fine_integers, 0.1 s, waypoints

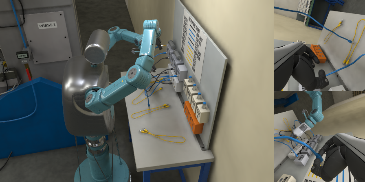R 454 -3 521, 47 0 -89, 0 100 0, 3, tips 19 33 107, 19 57 107, 7 45 63. L 453 165 261, 47 0 -88, 0 100 0, 12, tips 17 -28 106, 17 -66 108, 7 -44 74. Base. Camera 146 -1320 1245, 10 79 -61, 99 -14 -2
45370,-323,52074,33,26579,-30,284,1915,3319,10701,1857,5659,10709,658,4546,6278,45324,16513,26125,-35,26495,50,1229,1706,-2758,10633,1740,-6615,10799,651,-4360,7434,0,0,0

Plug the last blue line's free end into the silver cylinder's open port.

45469,-278,52124,30,26595,-31,0,2002,4210,10311,2057,4892,10229,660,4503,6323,45304,16460,26099,-37,26501,45,1250,1748,-2778,10635,1772,-6524,10723,650,-4370,7413,-1088,-6965,-2
